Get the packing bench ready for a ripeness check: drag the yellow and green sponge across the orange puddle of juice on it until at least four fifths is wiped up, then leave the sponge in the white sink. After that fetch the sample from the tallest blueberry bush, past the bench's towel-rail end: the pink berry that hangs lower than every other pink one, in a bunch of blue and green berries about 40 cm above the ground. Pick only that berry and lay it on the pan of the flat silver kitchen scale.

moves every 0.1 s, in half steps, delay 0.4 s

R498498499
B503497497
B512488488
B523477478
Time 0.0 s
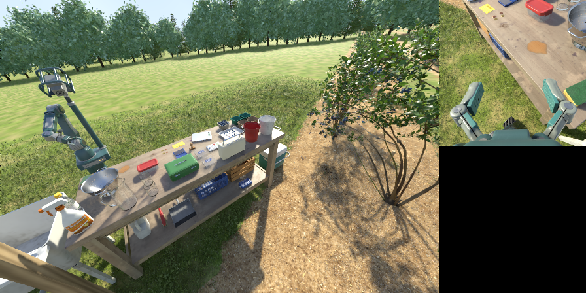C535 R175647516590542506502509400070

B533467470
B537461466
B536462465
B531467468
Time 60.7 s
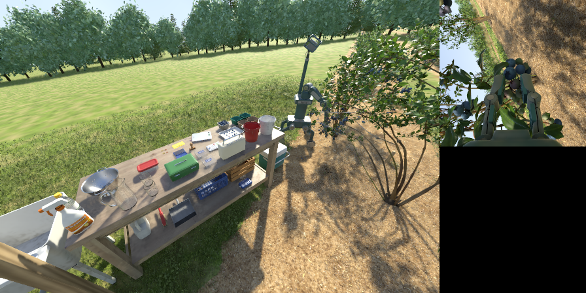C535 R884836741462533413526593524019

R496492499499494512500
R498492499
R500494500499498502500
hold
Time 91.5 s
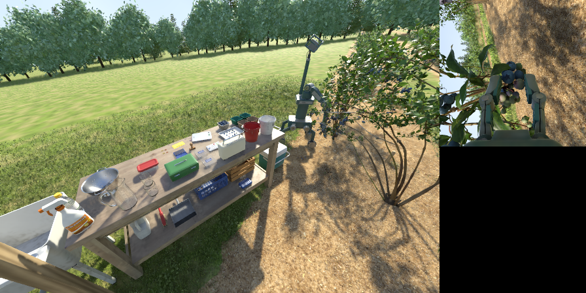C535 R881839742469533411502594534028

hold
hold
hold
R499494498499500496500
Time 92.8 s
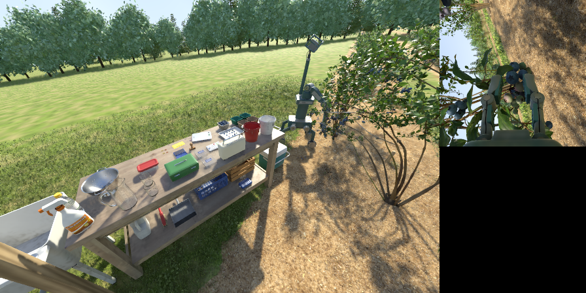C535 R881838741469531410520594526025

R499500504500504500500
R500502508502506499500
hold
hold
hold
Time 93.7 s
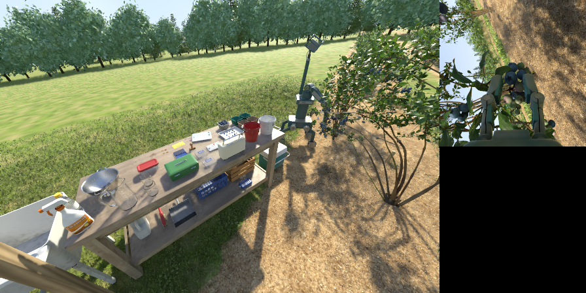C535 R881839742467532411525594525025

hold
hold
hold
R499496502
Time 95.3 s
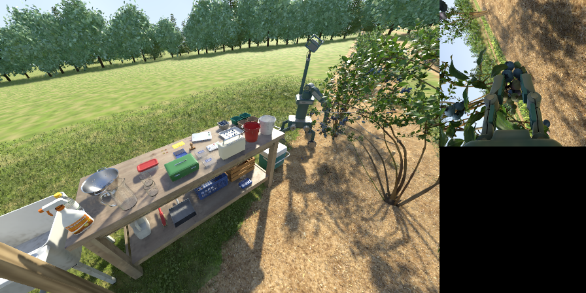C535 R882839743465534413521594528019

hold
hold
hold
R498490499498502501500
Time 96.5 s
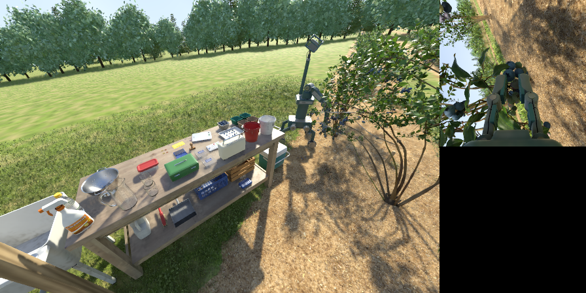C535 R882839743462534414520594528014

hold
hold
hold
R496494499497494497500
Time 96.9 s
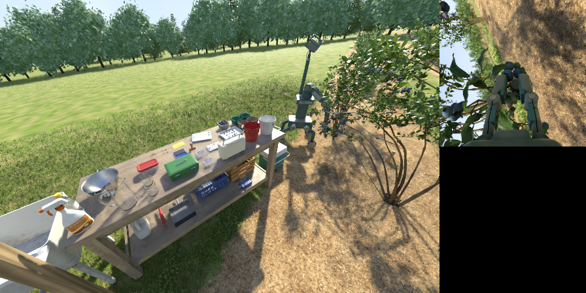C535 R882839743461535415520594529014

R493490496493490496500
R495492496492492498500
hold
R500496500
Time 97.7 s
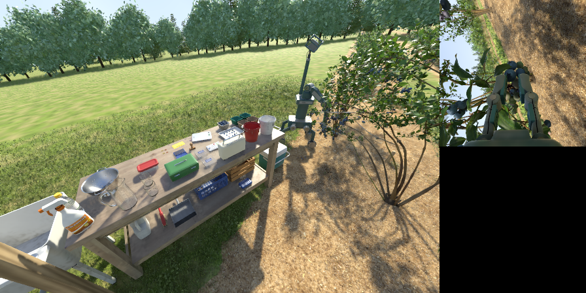C535 R882839743466532411520594526014

R496496499496504486500
hold
R499498502500502500500
hold
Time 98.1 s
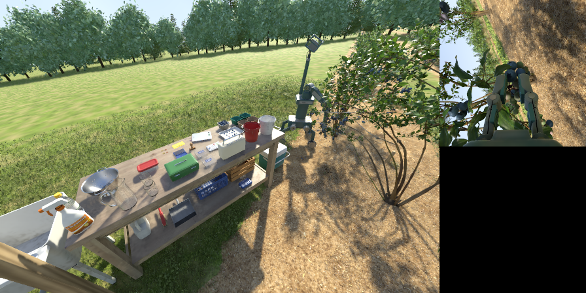C535 R881839742466532412524594525014

R500496500500500500500
hold
hold
R498498501
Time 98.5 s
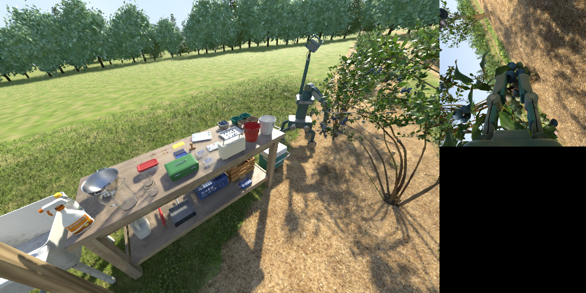C535 R881839742465533412528593523014

R498498499500500500508
R499496498499500498500
R501494496497500495500
hold
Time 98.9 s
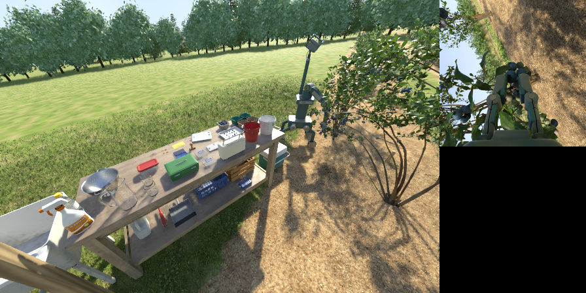C535 R881839742465533412528593523014

hold
hold
hold
hold
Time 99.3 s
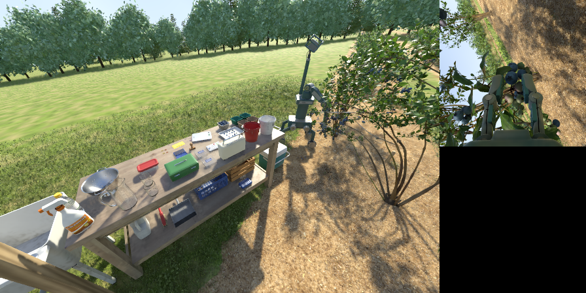C535 R881839742466532412530593522022

R499500502507496512500
R500502506512490524496
R504498509509490526500
R504496509507494521500
R503496505503498511500
hold
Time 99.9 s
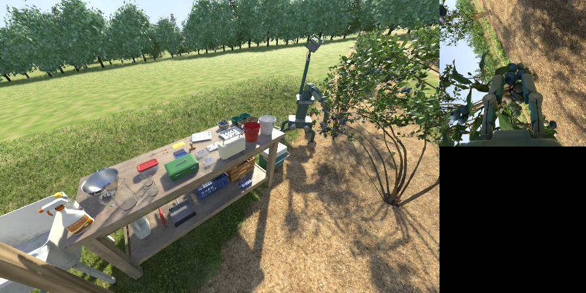C535 R881839742466533412524594526022

hold
hold
R503498503502500501497
R505500504504498501500
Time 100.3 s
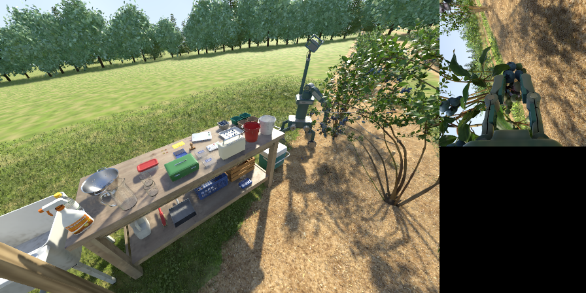C535 R882839743466533412511594531018

hold
hold
R500496500
hold
hold
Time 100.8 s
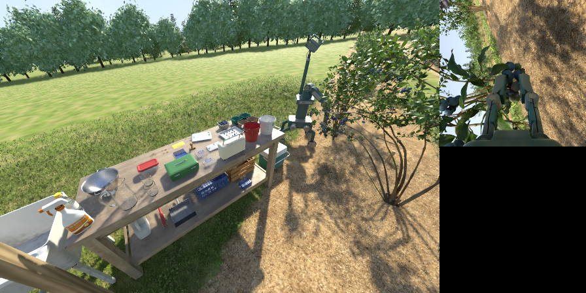C535 R883840744466534412510594533015

hold
R500502500502502499500
R502506501506502495500
hold
R500498500
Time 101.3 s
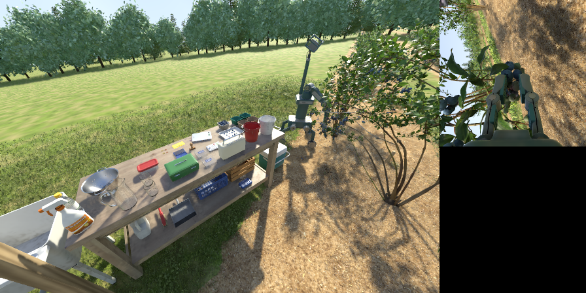C535 R883840744466534412510594533015

hold
hold
hold
R502498501501502496500
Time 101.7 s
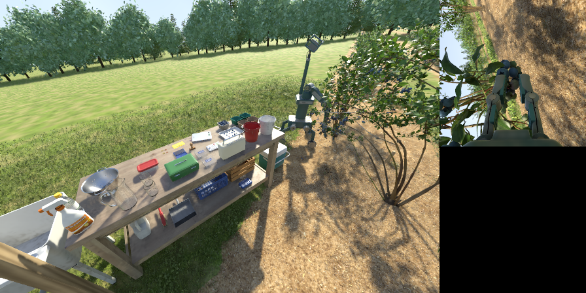C535 R883841744466537414512593535015

R504502499502504492496
R503502497501508488500
R501502498500510485500
R501500498
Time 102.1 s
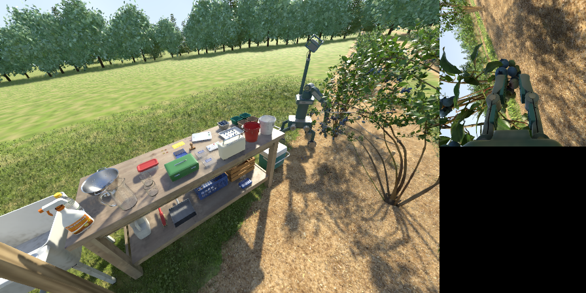C535 R883841743466537414512593535015

hold
hold
hold
hold
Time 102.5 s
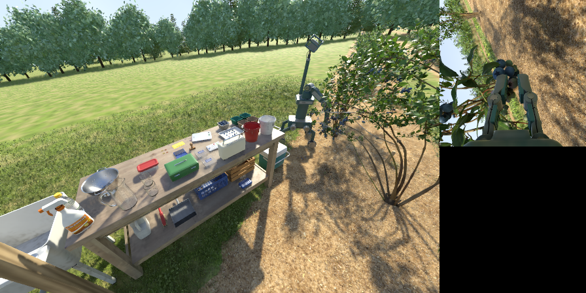C535 R884842743465541416522591535012

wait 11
R499496504
R498494506
R498492508498500501500
R495492509496500501500
R492492512493500502500
R489492516493500502500
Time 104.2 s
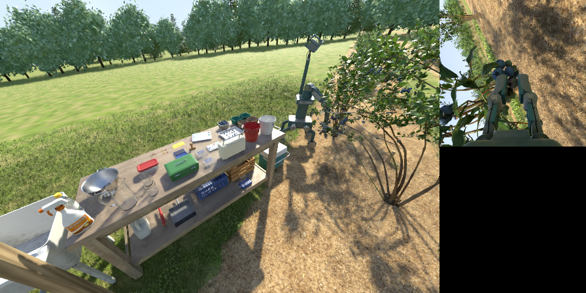C535 R884842743464541416522591535012

R484492520493500502500
R481490524493500502500
R478488527491500504500
R478488527491500504500
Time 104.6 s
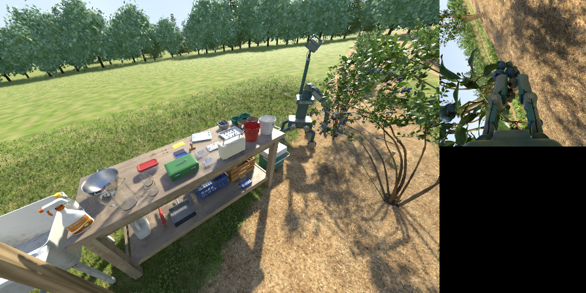C535 R883841745464538415521592532012

R484492518
hold
hold
hold
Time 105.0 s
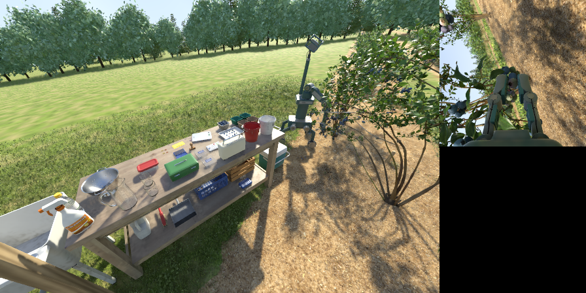C535 R879840750463532413520594527012

B499501500
B494505500
B487511500
B480517500
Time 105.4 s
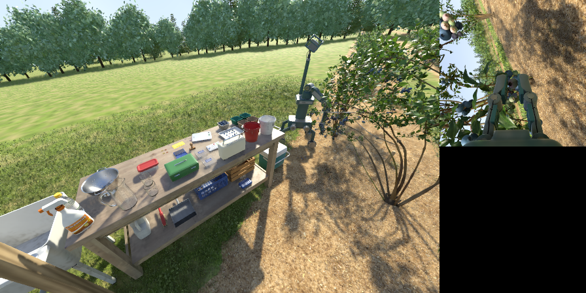C535 R877839752463530412519595525012

B475522500
B469526500
B464530501
B459534501
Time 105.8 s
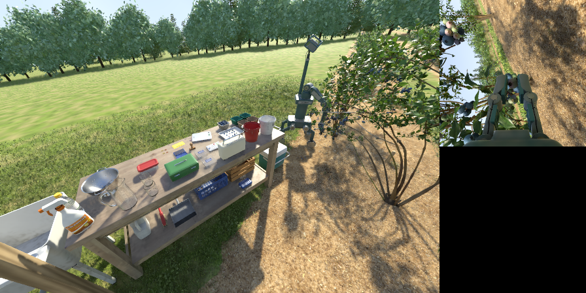C535 R875839756463531412519595525012

B456537500
B452540500
B450542501
B448544501
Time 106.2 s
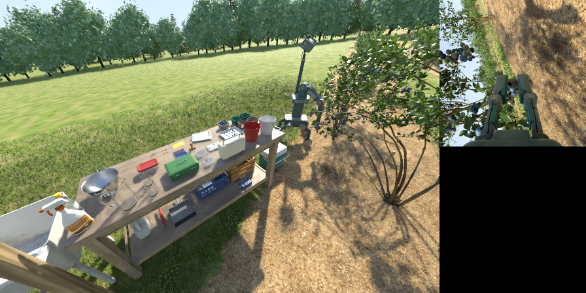C535 R866839772463530412519595525012

B447544500
B447544500
B448544500
B450543501
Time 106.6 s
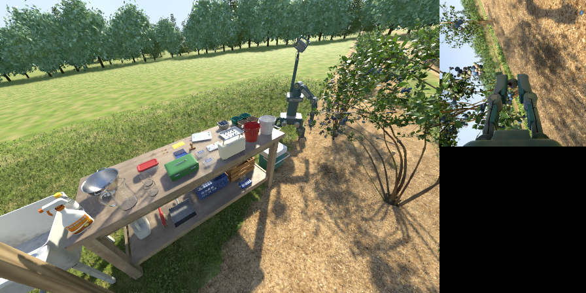C535 R851839796463530412519595525012

B452541501
R500496500 B455538500
B458534500
B463531500
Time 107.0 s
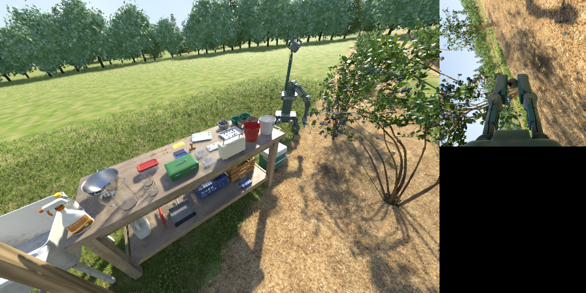C535 R836839823463530412519595525012

B468527501
B474522501
B480517500
B486512500
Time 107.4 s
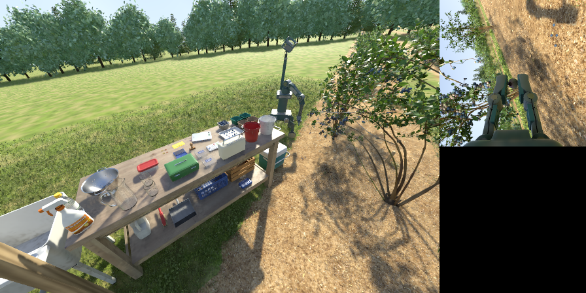C535 R823839845463530412519595525012

B492507500
hold
hold
hold
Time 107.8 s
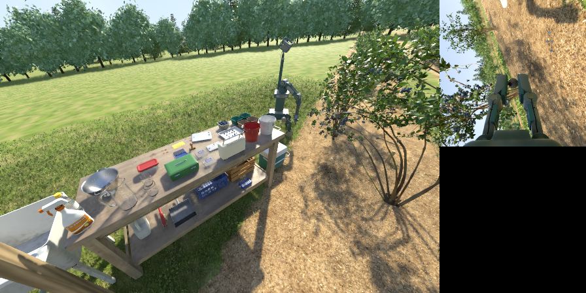C535 R816839857464530412518595525012

hold
hold
R497488503501504496500
R494476507500510492500
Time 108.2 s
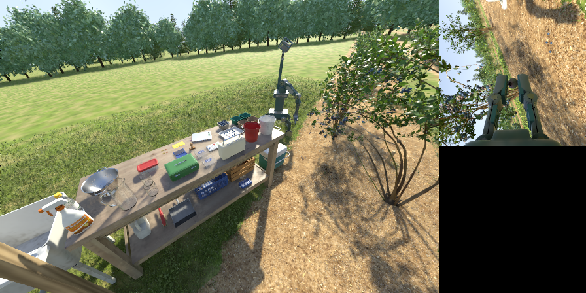C535 R815839858464530412519595525012

R488458511500518485500
R482442518500526479500
R481424524498534472500
R480410527495542465500
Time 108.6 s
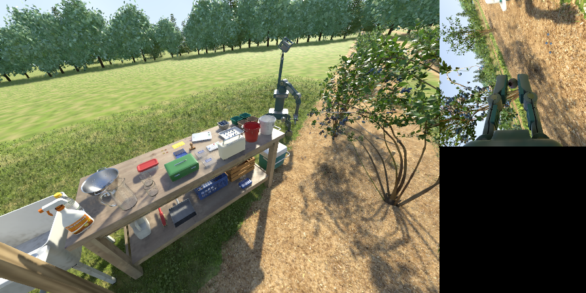C535 R815838858462532413521594525012

R479400529492546462500
R479398529490546464500
R483400529485546465500
R488400528481548463500
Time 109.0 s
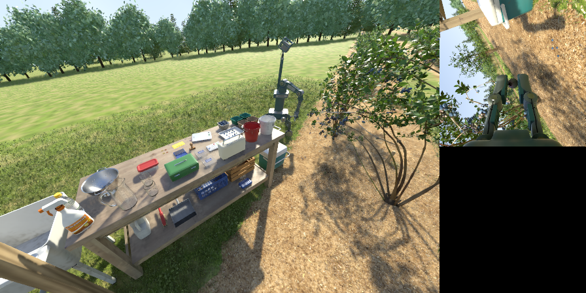C535 R812825863451538422542589517012

R493402525479548465500
R495406524477546464500
R500410523475546466500
R502412521475546466500
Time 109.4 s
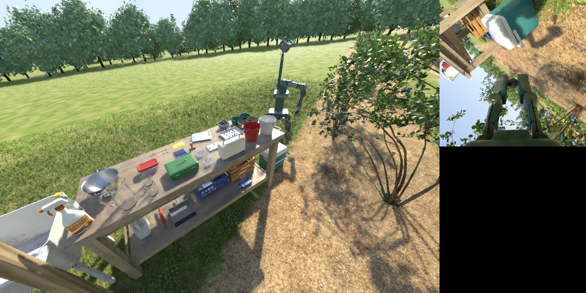C535 R808803869439547437567574491012

R505416520473544465500
R507418519470544466500
R512422516472542467500
R515426513473542465500
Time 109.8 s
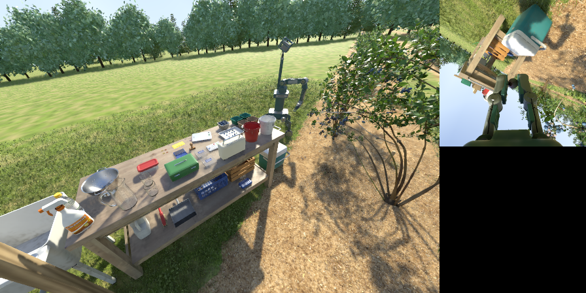C535 R808783873433554450574550455012

R518428509471542464500
R521428508470542466500
R523430507473540465500
R526434503473540465500
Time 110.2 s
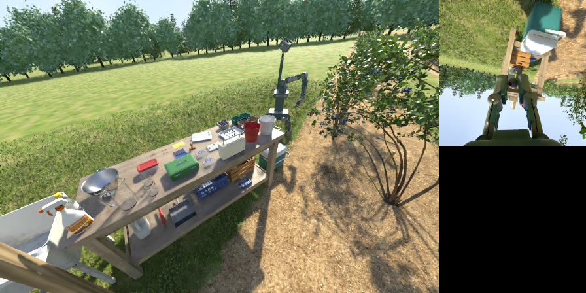C535 R811766877433562459563519425012

R529434502473540465500
R531434501473540463500
R534434499474538461500
R537434496474538461500
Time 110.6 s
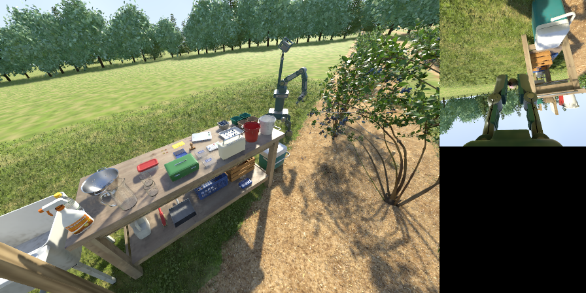C535 R816751878439571465537486408012

R537434494476540462500
R540434493476540460500
R543432489477538458500
R543430488479536458500
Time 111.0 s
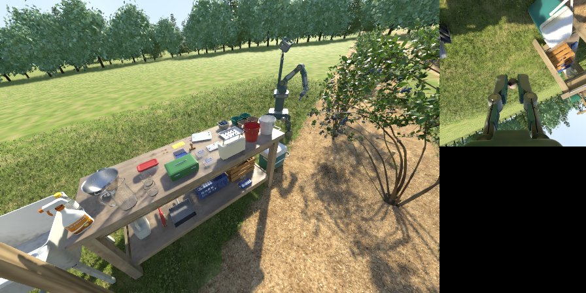C535 R824737878450580466501461408012

R546428486481536457500
R548426485481538457500
R550424485482538455500
R551422483484536454500
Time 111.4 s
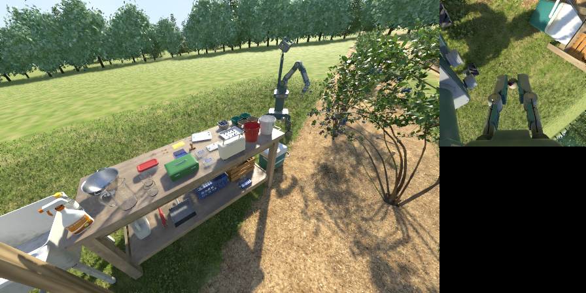C535 R833722875466586463461451422012

R551418483487534452500
R551416481487534452500
R551416481489532453500
R549418483490530455500
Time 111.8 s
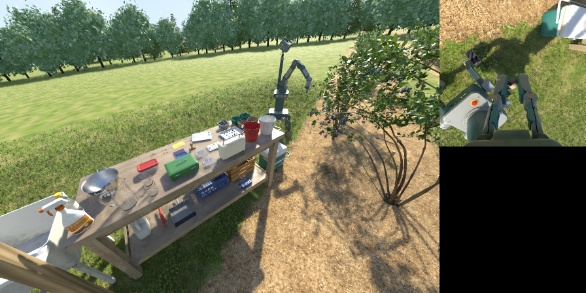C535 R844706872484589458426461445012

R542426485491526460500
R532440489492522469500
R521458492496514478500
R514474494498508487500
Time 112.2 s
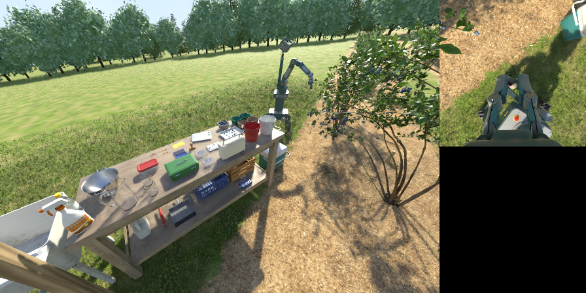C535 R856688867504587451406487470012

R505486497498504493500
hold
hold
hold
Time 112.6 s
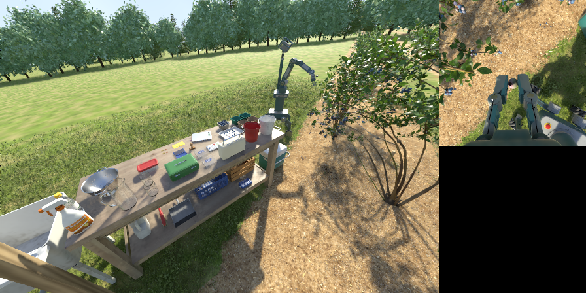C535 R863677865514583445402506484012

hold
hold
R496498499
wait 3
B500498500
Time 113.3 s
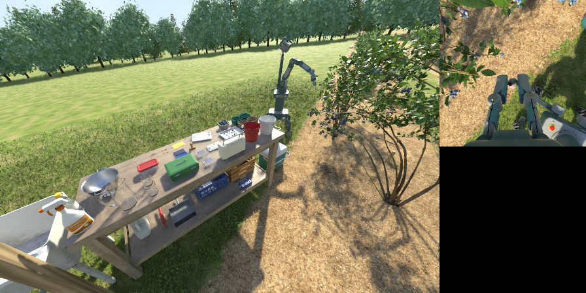C535 R863676864515582445401508485012

B497495499
B494491497
B490487495
B487482493
B484477492
